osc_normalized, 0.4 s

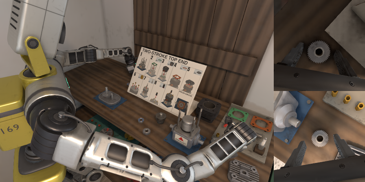R 594 -295 41, 14 34 -93, 92 -38 0, 67. L 604 440 17, 30 -23 -93, -61 -80 0, 74. Base. Camera 92 -570 679, 37 74 -57, 89 -45 -1

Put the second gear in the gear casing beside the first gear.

[0.000, 0.000, 0.000, 0.000, 0.000, 0.000, -0.21, 0.005, 0.002, -0.002, 0.000, 0.000, 0.000, 0.38, 0.000, 0.000, 0.000]
